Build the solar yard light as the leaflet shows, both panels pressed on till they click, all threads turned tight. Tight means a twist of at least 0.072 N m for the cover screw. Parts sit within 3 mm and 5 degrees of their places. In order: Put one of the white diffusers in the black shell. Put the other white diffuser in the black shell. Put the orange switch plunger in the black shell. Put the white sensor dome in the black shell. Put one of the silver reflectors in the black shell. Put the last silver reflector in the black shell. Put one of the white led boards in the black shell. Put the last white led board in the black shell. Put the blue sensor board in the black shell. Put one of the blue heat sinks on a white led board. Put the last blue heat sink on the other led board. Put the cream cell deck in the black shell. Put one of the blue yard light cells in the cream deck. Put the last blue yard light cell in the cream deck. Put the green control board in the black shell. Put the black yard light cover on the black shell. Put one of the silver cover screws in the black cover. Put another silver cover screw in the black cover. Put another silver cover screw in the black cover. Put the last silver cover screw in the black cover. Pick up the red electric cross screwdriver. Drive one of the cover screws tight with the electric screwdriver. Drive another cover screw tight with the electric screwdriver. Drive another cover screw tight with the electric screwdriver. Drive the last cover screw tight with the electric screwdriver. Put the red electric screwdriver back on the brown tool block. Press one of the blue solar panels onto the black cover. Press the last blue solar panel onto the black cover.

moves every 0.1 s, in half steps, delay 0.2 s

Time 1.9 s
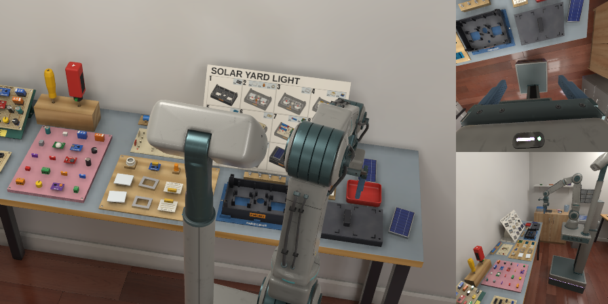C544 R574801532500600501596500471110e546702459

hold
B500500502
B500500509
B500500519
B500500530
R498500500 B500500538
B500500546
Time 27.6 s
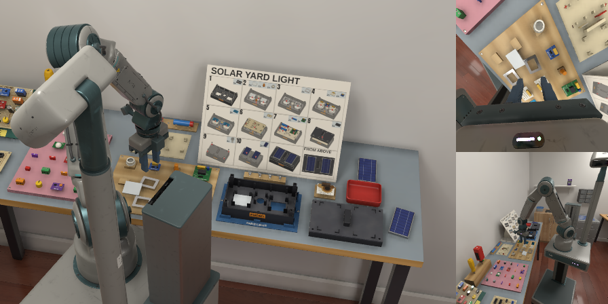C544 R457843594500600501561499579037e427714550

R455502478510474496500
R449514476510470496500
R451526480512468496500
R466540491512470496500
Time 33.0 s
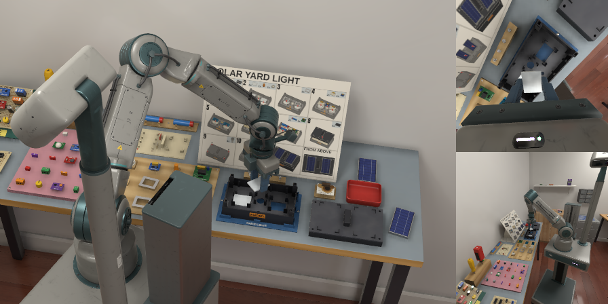C544 R538844577501600503540503408039e463739576

R548548494498558502500e541566529
R526556497496550500500
R510550500496542498500
R500536500498530500500
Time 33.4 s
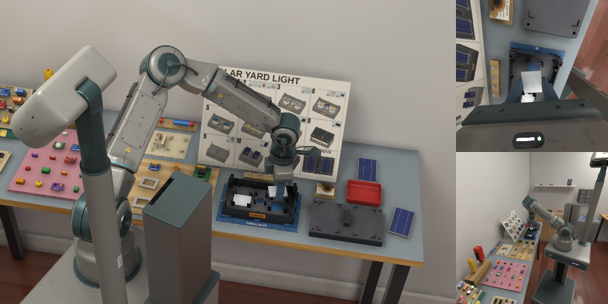C544 R549853576500600501499501400039e472752582

R498524498500518500500
R500512500500510500500
R500504500
hold
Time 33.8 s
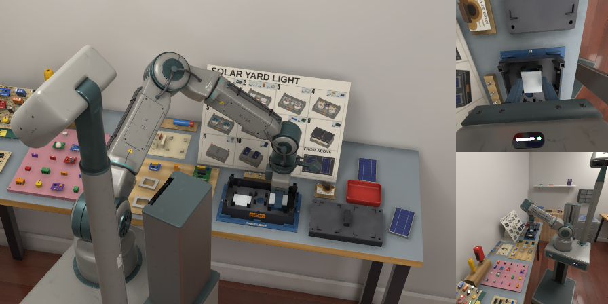C544 R549858576500600500483500401039e473756584

hold
hold
R500502500502500500500
R500502500506500500500
R502504498508500500500
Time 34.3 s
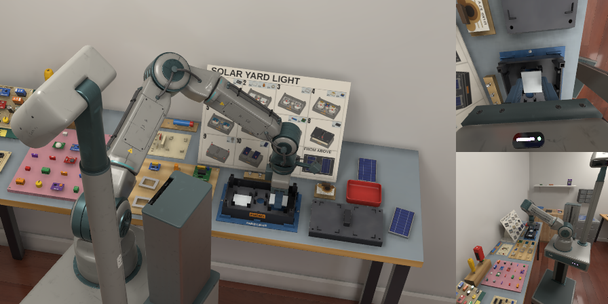C544 R549859576500600501483501402039e473756583

R502504498508500502500
R502506498
R500508500
R498510500
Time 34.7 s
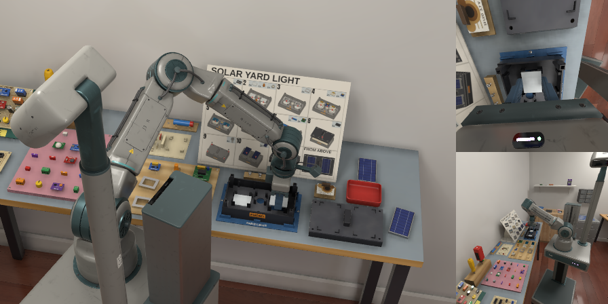C544 R550859576499600505482505402039e475755582

R500512500
R500512500
R500512500
R500512500
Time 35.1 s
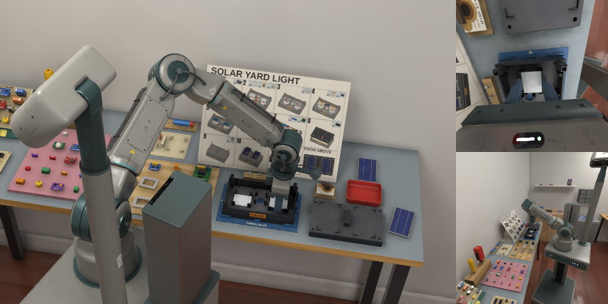C544 R549862576499600505483505402039e476756582

R500510500
R500506500
hold
hold
